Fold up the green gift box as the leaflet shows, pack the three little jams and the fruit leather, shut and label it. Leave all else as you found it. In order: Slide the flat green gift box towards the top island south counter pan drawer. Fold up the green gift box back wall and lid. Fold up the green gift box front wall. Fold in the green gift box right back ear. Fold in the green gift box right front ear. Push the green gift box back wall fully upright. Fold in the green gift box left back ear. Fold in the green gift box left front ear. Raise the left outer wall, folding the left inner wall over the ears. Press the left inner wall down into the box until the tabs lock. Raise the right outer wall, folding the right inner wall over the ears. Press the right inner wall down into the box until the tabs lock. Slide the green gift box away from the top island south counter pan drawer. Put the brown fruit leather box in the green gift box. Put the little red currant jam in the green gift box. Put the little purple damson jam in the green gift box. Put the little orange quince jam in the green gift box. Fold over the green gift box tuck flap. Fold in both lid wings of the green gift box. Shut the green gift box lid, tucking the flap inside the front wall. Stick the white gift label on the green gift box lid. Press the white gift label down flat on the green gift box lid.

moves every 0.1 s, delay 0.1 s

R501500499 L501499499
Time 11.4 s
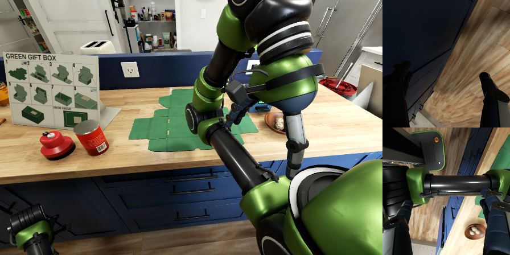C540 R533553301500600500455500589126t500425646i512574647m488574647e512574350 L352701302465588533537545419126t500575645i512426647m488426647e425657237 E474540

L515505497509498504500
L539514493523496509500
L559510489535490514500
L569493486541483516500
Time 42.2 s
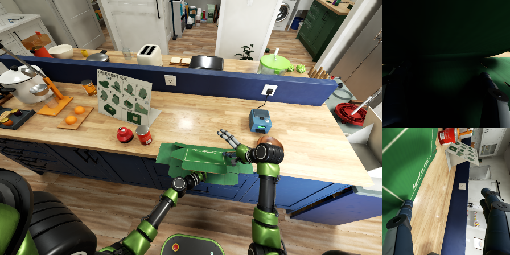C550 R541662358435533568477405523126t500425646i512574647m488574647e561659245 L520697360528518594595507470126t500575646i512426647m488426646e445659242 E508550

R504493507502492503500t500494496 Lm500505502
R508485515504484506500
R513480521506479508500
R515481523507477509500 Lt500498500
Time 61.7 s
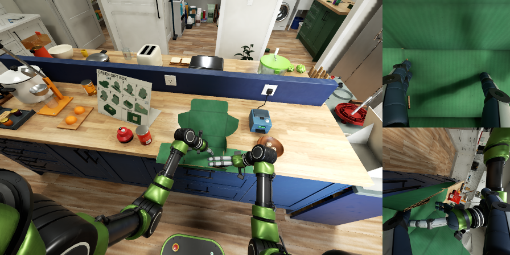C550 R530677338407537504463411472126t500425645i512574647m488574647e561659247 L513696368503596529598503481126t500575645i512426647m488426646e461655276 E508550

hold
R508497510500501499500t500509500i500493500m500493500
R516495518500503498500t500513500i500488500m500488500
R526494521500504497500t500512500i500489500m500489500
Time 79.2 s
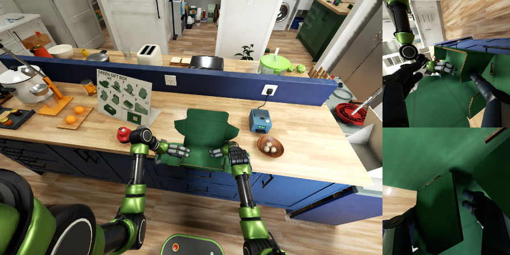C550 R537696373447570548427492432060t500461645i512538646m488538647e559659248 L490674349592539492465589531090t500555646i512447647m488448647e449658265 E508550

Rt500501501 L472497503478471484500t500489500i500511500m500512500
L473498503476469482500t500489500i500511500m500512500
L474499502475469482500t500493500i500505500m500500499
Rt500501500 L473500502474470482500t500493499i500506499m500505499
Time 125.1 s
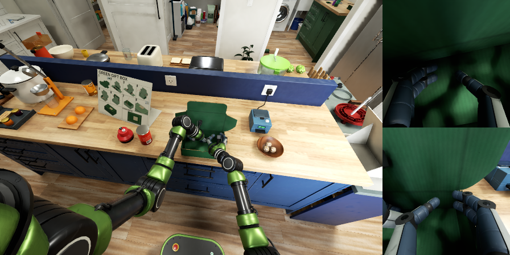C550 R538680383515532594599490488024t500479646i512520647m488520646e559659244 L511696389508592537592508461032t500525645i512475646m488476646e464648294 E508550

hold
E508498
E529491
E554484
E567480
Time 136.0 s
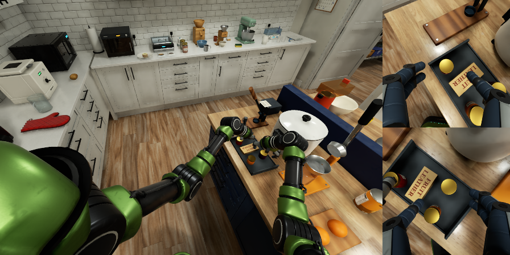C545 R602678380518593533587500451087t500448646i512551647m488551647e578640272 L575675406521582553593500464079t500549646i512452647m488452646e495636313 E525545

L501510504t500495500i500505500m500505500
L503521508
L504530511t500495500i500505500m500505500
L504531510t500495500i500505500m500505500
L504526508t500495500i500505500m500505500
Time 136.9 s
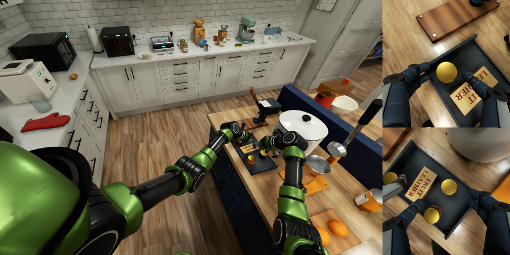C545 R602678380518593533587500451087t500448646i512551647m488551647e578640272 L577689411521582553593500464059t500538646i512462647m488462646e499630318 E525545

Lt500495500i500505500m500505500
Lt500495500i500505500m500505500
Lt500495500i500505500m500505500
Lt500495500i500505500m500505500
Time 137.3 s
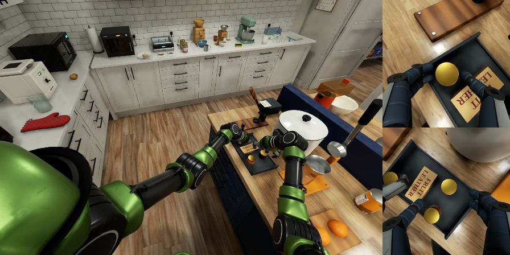C545 R602678380518593533587500451087t500448646i512551647m488551647e578640272 L578691412521582553593500464048t500532646i512468647m488468647e500628320 E525545

Lt500495500i500505500m500505500
Lt500500499i500505500m500505500
Lt500501500i500505500m500501500
Li500505500
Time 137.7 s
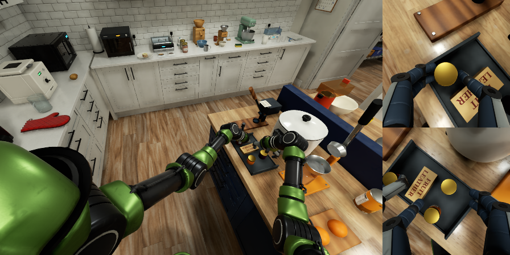C545 R602678380518593533587500451087t500448646i512551647m488551647e578640272 L578691412521582553593500464039t500529646i512473647m488472647e500628320 E525545

Li500505500m500499500
Lt500496499i500501499m500503499
L499497498t500492498i500503499m500505499
L499491498m500505499
L499482498i500505499
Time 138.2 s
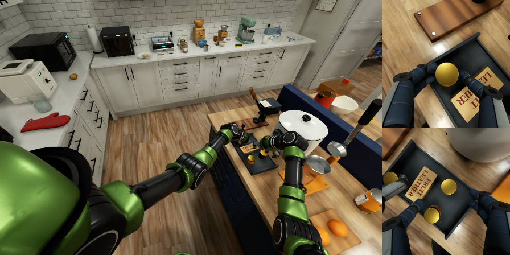C545 R602678380518593533587500451087t500448646i512551647m488551647e578640272 L578691412521582553593500464037t500529645i512475647m488474646e499628320 E525545

L499470498m500505499
L498460498
L496452496t500494499i500506498m500506499
L492448493t500493498i500507498
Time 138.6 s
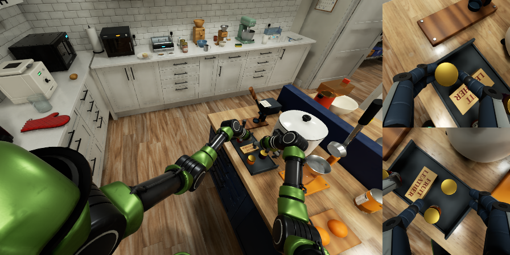C545 R602678380518593533587500451087t500448646i512551647m488551647e578640272 L578683412521582553593500463037t500528645i512475647m488474646e498630318 E525545

L483447486t500492498m500507499
R497498501500502500500 L474450479
R489498511500512500500 L465456473
R479498522500525500500 L460463468
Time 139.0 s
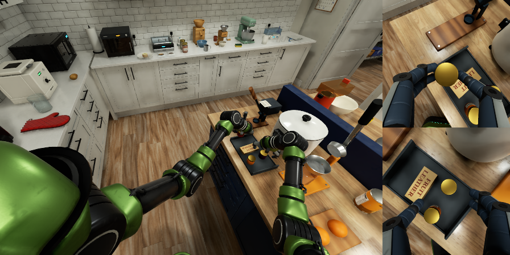C545 R602678380518593532587500451087t500448646i512551647m488551647e578640272 L573666408521582553593500463036t500528645i512476646m488474647e495635315 E525545

R471499531500534500500 L456470465
R468499535501538500500 L453476463
R467498537501539499500 L452481462
R469498535501537499500 L451485461
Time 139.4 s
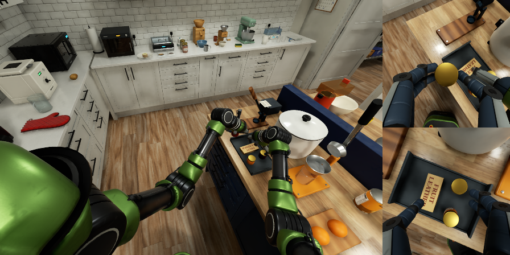C545 R595678389528593524566499425087t500448646i512551647m488552647e572637278 L560655397521582554593500463036t500528645i512476646m488474647e488644307 E525545

R477498524501526499500 L451489460
R487498512 L453493461
L467496472
R499498499501501500500 L483498484
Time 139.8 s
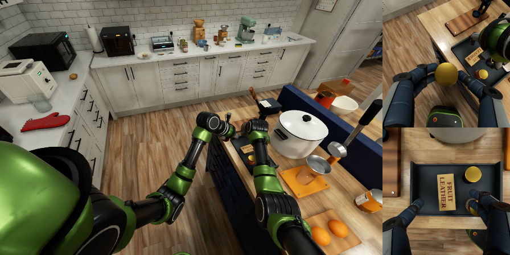C545 R587678397535593513537499407087t500448646i512551647m488552647e565628287 L544651384521582554593500464036t500528645i512476646m488474647e479652297 E525545

hold
hold
hold
hold
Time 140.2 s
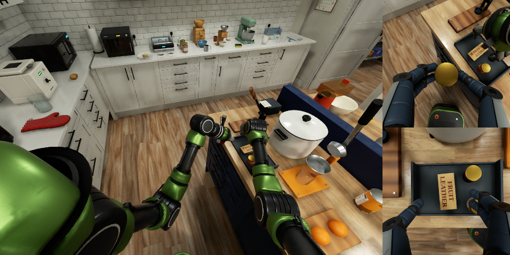C545 R587678398535593514536500407087t500448646i512551647m488552647e565628288 L540651381521582554593500464036t500528645i512476646m488474647e476653295 E525545

hold
hold
R501499497 L500499497
hold
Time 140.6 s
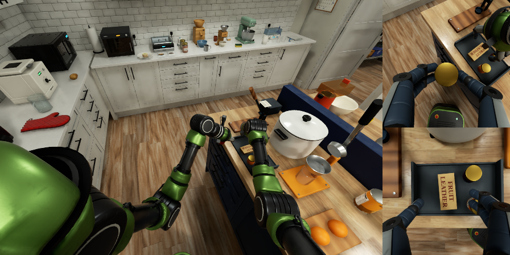C545 R587677398535593514537500407087t500448646i512551647m488552647e565628287 L540651380521582553593500464036t500528645i512476646m488474647e476653294 E525545

R501499498
hold
hold
R502511499t500504500i500496500m500496500
R505524499
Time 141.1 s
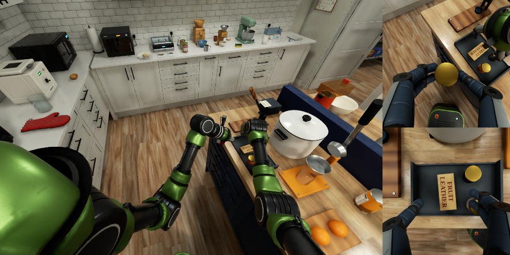C545 R587677398535593514537500407087t500448646i512551647m488552647e565628287 L540651380521582553593500464036t500528645i512476646m488474647e476653294 E525545

R507533499t500504500i500496500m500496500
R507533500t500504500i500496500m500496500
R506527500t500504500i500496500m500496500
R504522500t500505500i500496500m500496500
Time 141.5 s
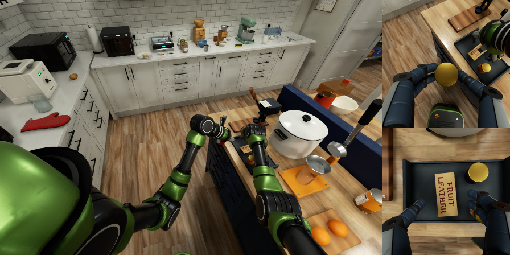C545 R589687398535593513536500407078t500452646i512547647m488547647e566627288 L540651380521582553593500464036t500528645i512476646m488474647e476653294 E525545

R503518500t500505500i500496500m500496500
R503515500t500505500i500495500m500495500
R502509499t500505500i500495500m500495500
Rt500505500i500495500m500495500
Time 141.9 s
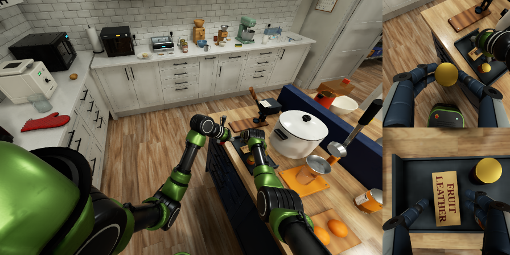C545 R590694399535593514537500407067t500458646i512542647m488542647e567624290 L540651380521582553593500464036t500528645i512476646m488474647e476653294 E525545

Rt500505500i500495500m500495500
R500499498t500505500i500495500m500495500
Rt500505500i500495500m500495500
Rt500505500i500495500m500495500
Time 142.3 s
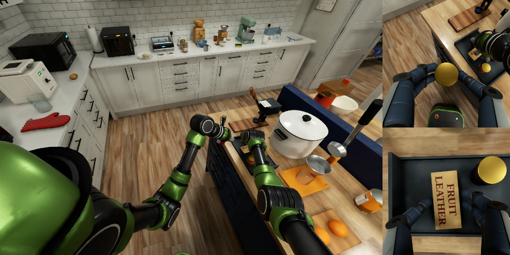C545 R591695399535593514537500407056t500464646i512537647m488537647e567624290 L540651380521582553593500464036t500528645i512476646m488474647e476653294 E525545

Rt500505500i500495500m500495500
Rt500506500i500494500m500494500 Lm500508498
Rt500501500i500499500m500494500
Rt500503499i500497499m500497499
Rt500507498i500495499m500495499
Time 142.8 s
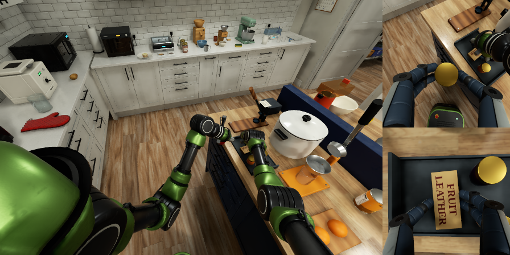C545 R591695399535593514537500407047t500468646i512532647m488532647e567624291 L540651380521582553593500464036t500528645i512476646m488475647e476653294 E525545

R500497498t500511497i500493498m500494498
R500490498
R500481498i500492498m500493498
R500469498
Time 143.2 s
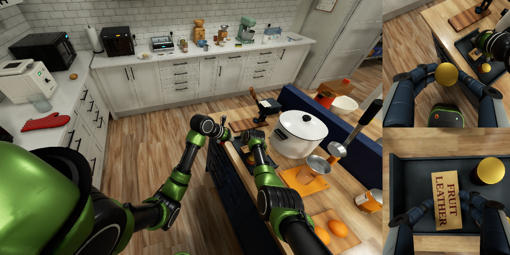C545 R591694399535593514537500407045t500470645i512532647m488532647e567624290 L540651380521582553593500464036t500528645i512476646m488475647e476653294 E525545

R499459497500498500500m500492499
R498450492500491500500
R496445485500482500500
R492447472500476500500
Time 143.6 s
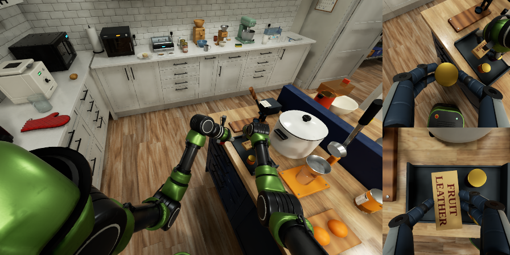C545 R590681398534593516542500409045t500470645i512532646m488532647e567628287 L540651380521582553593500464036t500528645i512476646m488475647e476653294 E525545

R489451461500473500500
R485460451500474500500
R483466445500476500500
R481473441499478500500 L500499499
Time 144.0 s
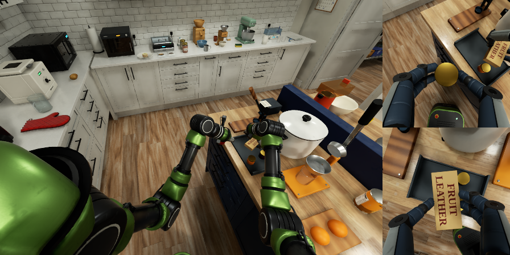C545 R586665385528592526566500425045t500470645i512532646m488532647e568637278 L539651380521582553593500464036t500528645i512476646m488475647e476653294 E525545

R480478439499480500500
R479483438499481500500
R480487437499483500500
R480490437499484500500
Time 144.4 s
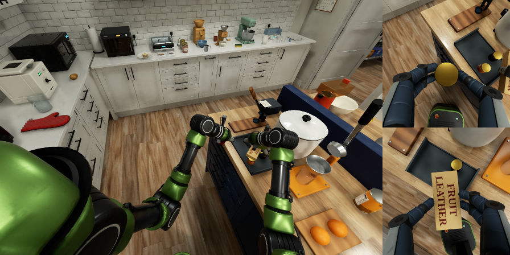C545 R580657366522592532582500443045t500470645i512532646m488532647e568647265 L540651380521582553593500464036t500528645i512476646m488475647e476653295 E525545

R479492436499485500500
R479495436499486501500
R480497439499487501500
R486499456499491501500
